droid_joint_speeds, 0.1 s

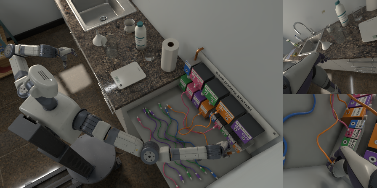R joints 10 75 29 35 66 -60 -109, 323 -947 110, -1 -76 -65, 86 33 -39, 0, tips 11 43 121, 18 49 123, 7 44 63, -10 41 57, -21 40 52. L joints 94 60 -59 140 80 -103 74, 401 199 272, 0 0 -100, -100 0 0, 96, tips 15 12 123, 21 -106 124, 4 -106 125, -13 -107 122, -28 -104 102. Torso joints 627. Base. Camera -152 -688 1375, 42 26 -87, 47 -88 -4

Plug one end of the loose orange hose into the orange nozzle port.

[-0.62, -0.04, 0.50, 0.38, -0.10, -0.17, -0.76, 1.00, 0.000, 0.000, 0.000, 0.000, 0.000, 0.000, 0.000, 0.000, 0.000, -0.009, 0.005, -0.004, -0.003, 0.010, -0.007, 0.00, 0.00, 0.00, 0.00, 0.00, 0.00, 0.00, 0.00, 0.000, 0.000, 0.000, 0.000, 0.000, 0.000, 0.000, 0.000, 0.000, 0.000, 0.000, 0.000, 0.000, 0.000, 0.000, 0.000, 0.000, 0.000, 0.00]
